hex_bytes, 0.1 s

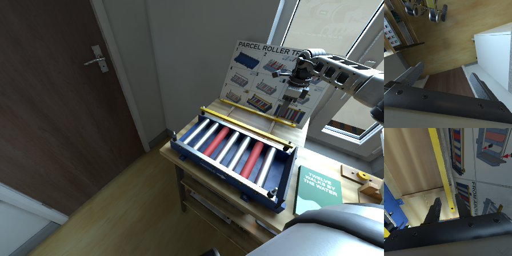R 396 370 504, 0 100 0, 59 0 81, 34. L -428 109 84, 0 100 0, -92 0 -39, 110. Base. Head -23 44. Camera 449, 0 69 73, 100 0 0

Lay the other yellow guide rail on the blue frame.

8C77F8823800800800B6E800800800800800800000800800800800800
